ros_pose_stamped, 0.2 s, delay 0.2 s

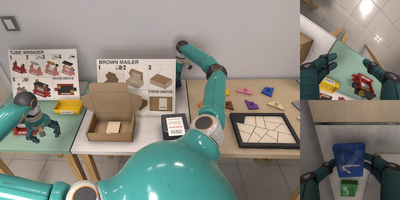R 619 -496 42, 10 14 -99, -83 56 0, 59, tips 0 -38 145, 12 37 146, -12 37 146. L 530 269 131, 18 -1 -98, 5 100 0, 59, tips 0 39 145, 12 -38 146, -12 -38 146. Base. Camera -254 206 840, 66 -39 -64, -55 -84 -5
right_pose: {position: {x: 0.6189, y: -0.4959, z: 0.0418}, orientation: {x: -0.470, y: 0.879, z: 0.041, w: 0.076}}
right_gripper: {position: 0.0587}
right_thumb: {thumb_x: 0.0000, thumb_y: -0.0384, thumb_z: 0.1454}
right_index: {index_x: 0.0115, index_y: 0.0373, index_z: 0.1465}
right_middle: {middle_x: -0.0115, middle_y: 0.0374, middle_z: 0.1465}
left_pose: {position: {x: 0.5302, y: 0.2689, z: 0.1313}, orientation: {x: 0.024, y: 0.996, z: -0.001, w: 0.091}}
left_gripper: {position: 0.0595}
left_thumb: {thumb_x: 0.0000, thumb_y: 0.0388, thumb_z: 0.1454}
left_index: {index_x: 0.0115, index_y: -0.0376, index_z: 0.1464}
left_middle: {middle_x: -0.0115, middle_y: -0.0379, middle_z: 0.1465}
base: {forward: 0.0000, left: 0.0000, turn_left: 0.000}

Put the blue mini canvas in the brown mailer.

right_pose: {position: {x: 0.5939, y: -0.5006, z: 0.0982}, orientation: {x: -0.469, y: 0.879, z: 0.041, w: 0.076}}
right_gripper: {position: 0.0437}
right_thumb: {thumb_x: 0.0000, thumb_y: -0.0220, thumb_z: 0.1423}
right_index: {index_x: 0.0115, index_y: 0.0237, index_z: 0.1445}
right_middle: {middle_x: -0.0115, middle_y: 0.0237, middle_z: 0.1445}
left_pose: {position: {x: 0.5299, y: 0.2692, z: 0.1312}, orientation: {x: 0.024, y: 0.996, z: -0.001, w: 0.091}}
left_gripper: {position: 0.0599}
left_thumb: {thumb_x: 0.0000, thumb_y: 0.0394, thumb_z: 0.1455}
left_index: {index_x: 0.0115, index_y: -0.0384, index_z: 0.1466}
left_middle: {middle_x: -0.0115, middle_y: -0.0384, middle_z: 0.1466}
